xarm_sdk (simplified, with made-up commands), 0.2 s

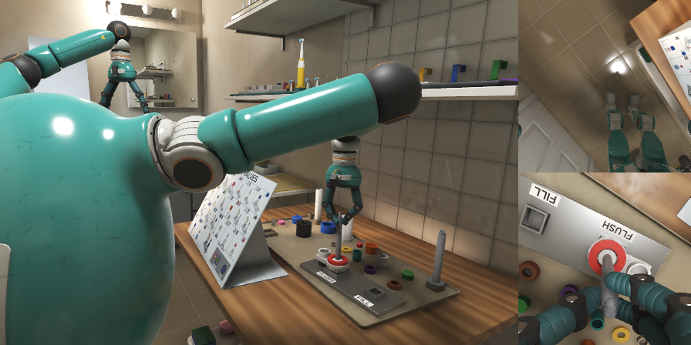R 340 -508 173, -1 -1 -100, 32 95 -1, 2, tips 0 -10 145, 12 9 146, -12 10 146. L 492 193 442, 0 0 -100, 0 -100 0, 126, tips 0 75 145, 12 -74 147, -12 -74 147. Base. Camera -497 -448 463, 96 18 -21, 19 -98 1
right.set_servo_cartesian([340.2, -507.7, 172.5, -179.3, -0.2, 161.5])
right.set_gripper_position(15)
right.move_thumb(0.0, -9.9, 145.1)
right.move_index(11.5, 8.7, 146.4)
right.move_middle(-11.5, 10.3, 146.3)
left.set_servo_cartesian([492.1, 192.9, 441.7, 179.8, 0.0, -0.1])
left.set_gripper_position(850)
left.move_thumb(0.0, 75.1, 145.5)
left.move_index(11.5, -74.0, 146.5)
left.move_middle(-11.5, -74.0, 146.5)
base.move(0.0, 0.0, 0.0)

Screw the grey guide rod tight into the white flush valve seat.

right.set_servo_cartesian([339.9, -505.9, 172.5, -179.2, 0.3, 134.0])
right.set_gripper_position(0)
right.move_thumb(0.0, -2.5, 142.0)
right.move_index(11.5, 1.8, 143.7)
right.move_middle(-11.5, 4.3, 144.3)
left.set_servo_cartesian([492.3, 192.9, 441.5, 179.8, 0.0, 0.0])
